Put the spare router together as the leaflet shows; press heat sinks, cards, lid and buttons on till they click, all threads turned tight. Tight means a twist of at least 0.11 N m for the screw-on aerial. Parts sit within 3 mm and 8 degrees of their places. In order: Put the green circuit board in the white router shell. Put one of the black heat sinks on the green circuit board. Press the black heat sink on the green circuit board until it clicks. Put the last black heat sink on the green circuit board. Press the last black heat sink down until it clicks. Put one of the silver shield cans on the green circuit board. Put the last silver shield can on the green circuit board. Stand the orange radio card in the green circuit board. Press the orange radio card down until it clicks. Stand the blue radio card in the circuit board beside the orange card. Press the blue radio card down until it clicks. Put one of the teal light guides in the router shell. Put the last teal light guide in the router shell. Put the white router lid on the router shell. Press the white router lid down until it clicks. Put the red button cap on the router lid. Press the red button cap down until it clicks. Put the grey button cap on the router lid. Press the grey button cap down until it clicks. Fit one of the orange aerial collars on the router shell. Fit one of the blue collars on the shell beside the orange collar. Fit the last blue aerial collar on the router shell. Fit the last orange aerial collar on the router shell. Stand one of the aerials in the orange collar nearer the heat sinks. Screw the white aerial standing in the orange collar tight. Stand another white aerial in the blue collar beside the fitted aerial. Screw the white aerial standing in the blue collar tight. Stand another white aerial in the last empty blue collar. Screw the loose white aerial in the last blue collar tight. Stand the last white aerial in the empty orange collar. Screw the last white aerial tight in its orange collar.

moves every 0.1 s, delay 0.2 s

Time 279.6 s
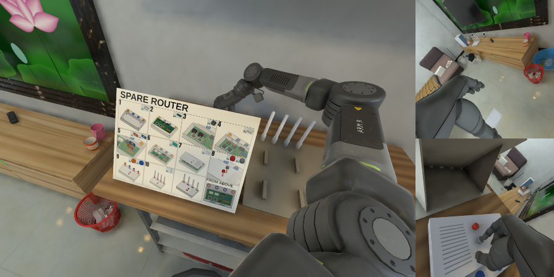C546 R522613388500600500401500486014t515527625i515569626m506543574r490540566l479539560e587551332 L381551209500600500576500435096t515512623i521394624m504394625r487393622l472396602e406546128 E461540

R500502500
R500508500
R500512500
R500514500
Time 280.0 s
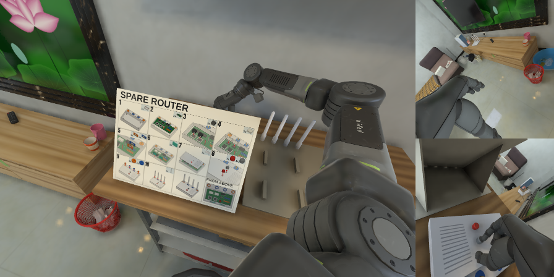C546 R522615388500600500401500486013t515527625i516566625m506543574r490540566l479539560e587551332 L381551209500600500576500435096t515512623i521394624m504394625r487393622l472396602e406546128 E461540

R501518500i499501500
R502520500
R504521501
Ri499506503
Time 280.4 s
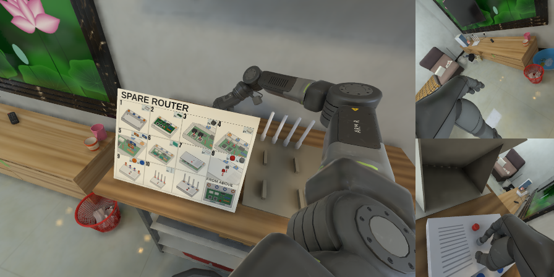C545 R521615389497600501401498486010t515527625i516562623m506543574r490540566l479539560e586552334 L380551209500600501576500435096t515512623i521394624m504394625r487393622l472396602e406546129 E461540

R506517501i499508503
R506511501i499510504e501498499
R506505501i498511503e502495498
R505497500i498511503
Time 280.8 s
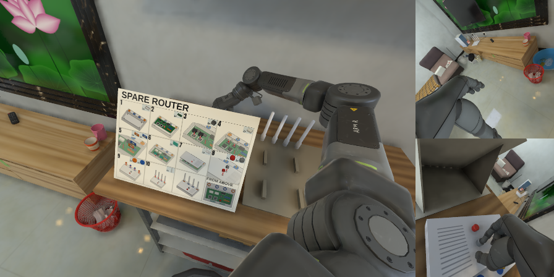C546 R521615389498600500401498486011t515527625i516563625m506543574r490540566l479539560e586552334 L380551209500600500576500435096t515512623i521394624m504394625r487393622l472396602e406546129 E461540

R503494500
Ri499507501
Ri500498499
Ri501495499
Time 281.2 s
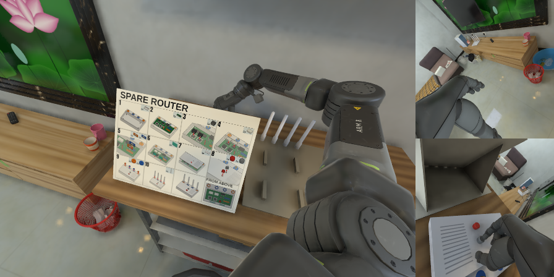C546 R522614388500600500401500486016t515527625i514573627m506543574r490540566l479539560e587551332 L380551209500600500576500435096t515512623i521394624m504394625r487393622l472396602e406546128 E461540

Ri501494499
R499500500
R499506500
R499512500
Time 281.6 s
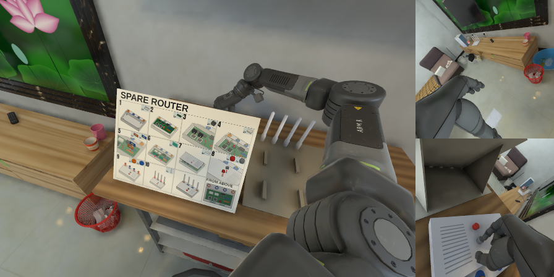C546 R522614388500600500401500486013t515527625i515567626m506543574r490540566l479539560e587551332 L380551209500600500576500435096t515512623i521394624m504394625r487393622l472396602e406546128 E461540

R500515500
R502519500
R503522500i499503501
R504525501
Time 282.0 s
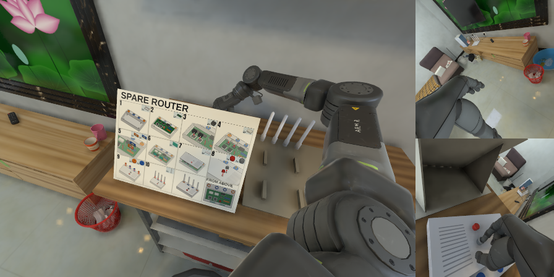C545 R521615389498600501401498486011t515527625i516562624m506543574r490540566l479539560e586552334 L380551209500600501576500435096t515512623i521394624m504394625r487393622l472396602e406547129 E461540

Ri499507502
R507523501i499509503
R508517501i498511504
R508510501i498513504
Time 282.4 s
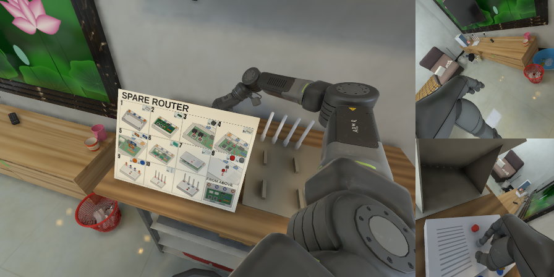C545 R520616389496600501401496486009t515527625i516560623m506543574r490540566l479539560e585552335 L380552209500600500576500435096t515512623i521394624m504394625r487393622l472396602e406547130 E461540

R507502501i498513504
R505495501i498512503
R502494500i499510502
Ri499504500
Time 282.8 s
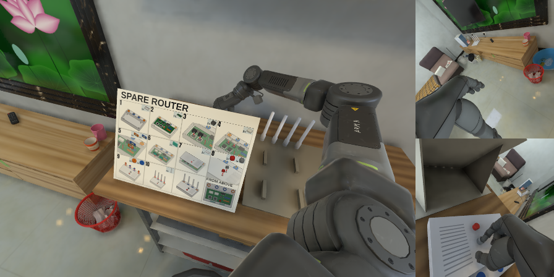C546 R522614388499600500401499486015t515527625i514572627m506543574r490540566l479539560e586551332 L380551209500600500576500435096t515512623i521394624m504394625r487393622l472396602e406546128 E461540

Ri501495499
Ri501493498
hold
R497499500t500505500i500492499
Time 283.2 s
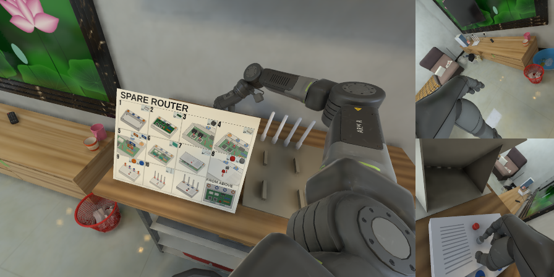C546 R522613388500600500401500486014t515527625i515570626m506543574r490540566l479539560e587551332 L380551209500600500576500435096t515512623i521394624m504394625r487393622l472396602e406546128 E461540

R492498500i500495500
R488498499t500505500i500495500
R486499498t500505500i501495500
R489500498t500505500i501495500
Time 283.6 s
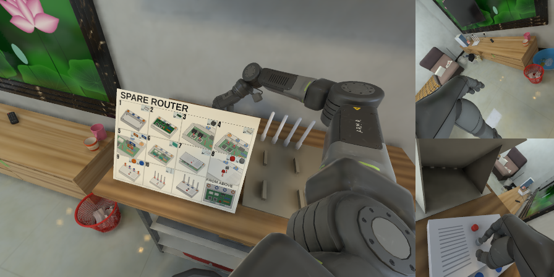C546 R519613387500600500401500486005t515532625i515562625m506543574r490540566l479539560e586551333 L380551209500600500576500435096t515512623i521394624m504394625r487393622l472396602e406546128 E461540

Rt499505500i500495500
R499501500t500505500i500495500
R500502500t500505500i500495500
R500502500t500505500i501495500
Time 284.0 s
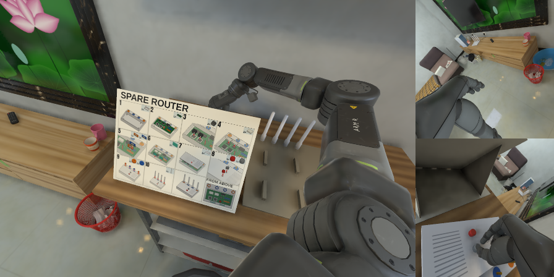C546 R517613387500600500401500486000t515538625i516557626m506543574r490540566l479539560e585551333 L380551209500600500576500435096t515512623i521394624m504394625r487393622l472396602e406546128 E461540

R499502500t500503499i501496499
R500503500t501512496i502488496m500500498r500501498l500500498e499498501
R500505500t502522490i504479490m500500497r500500497l501500497e499497500
R500506500t501514495i502486495m500500497r500500497
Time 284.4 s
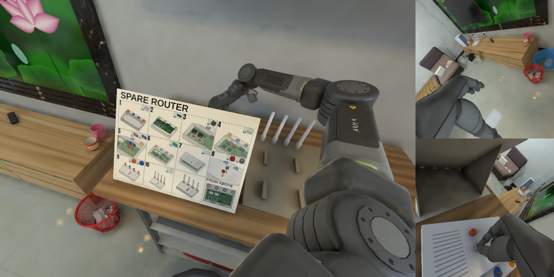C546 R517614387500600500401500486000t515542624i517552625m506543573r490540565l478539559e584550333 L381551208500600500576500435096t515512623i521394624m504394625r487393622l472396602e406546128 E461540

R499507499t501504499i501496499m500500497r500500497l501501497
R500510499t501507498i501494498m500500497r500500497
R500512500m500500497r500501498
R500513500l500500499
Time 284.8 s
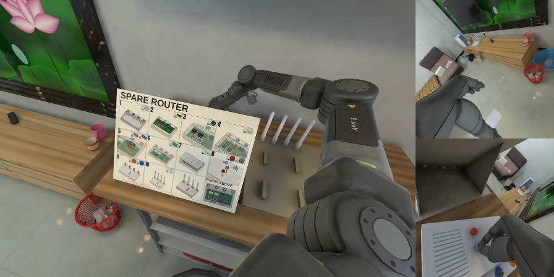C546 R517615388500600501401500486000t514541625i517552625m506543569r490540561l479540555e584551334 L380551209500600500576500435096t515512623i521394624m504394625r487393622l472396602e406546128 E461540

Rm500501500l500500501
Rm500500501r499500501
hold
Rm500500501r500500501
hold
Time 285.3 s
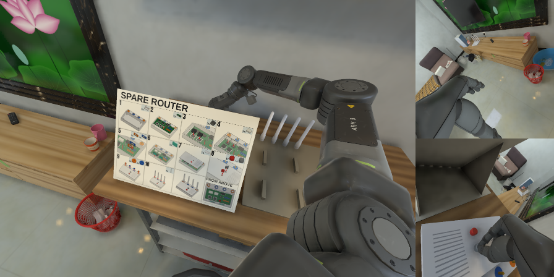C546 R517615388500600501401500486000t514540625i517551625m506544570r490541562l479540556e584551335 L380551209500600500576500435096t515512623i521394624m504394625r487393622l472396602e406546129 E461540

Rm500500501
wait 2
R500508500
R500503500
R500498500
R500494500
R500493499
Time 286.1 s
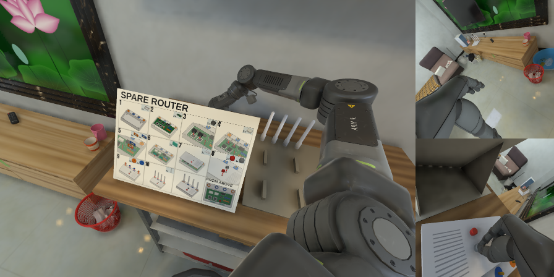C546 R517615387501600500401501486000t515541625i517552625m506544570r490541562l479540556e584550334 L380551209500600500576500435096t515512623i521394624m504394625r487393622l472396602e406546128 E461540

R500495499t501509497i501492497
Rt501510497i501491497
Rt502511496i502490496m500500499r500500499l500500499
Rt502512496i502488496
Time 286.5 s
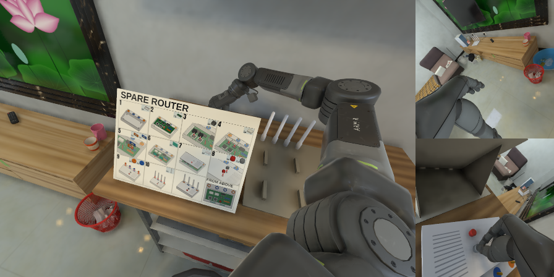C546 R517613387500600500401500486000t514542624i517552625m506544570r490541562l479540556e585550333 L380551209500600500576500435096t515512623i521394624m504394625r487393622l472396602e406546128 E461540

Rt502513495i502487495m500500498
R500499500t502510496i502490496m500500497r500501497l500501498
R500494500t501504499i501496499m500500497
R500489500i501497499
R499488500t501503499m500501500r499500500l501500500
R500491500m500500502r500500501l501499501
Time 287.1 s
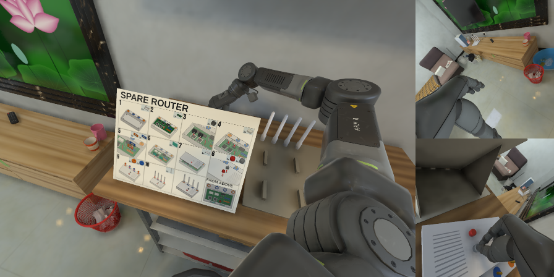C546 R517611387500600500401500486000t514542625i517553626m506544566r490542559l478541554e585550333 L380551209500600500576500435096t515512623i521394624m504394625r487393622l472396602e406546128 E461540

R500495500t501501499i500501500m500500503r500499503l500499502
Rt500502499m500499505r500499504l500499503
Rm500500505r500499504l500499504
Rt500504499r500500503
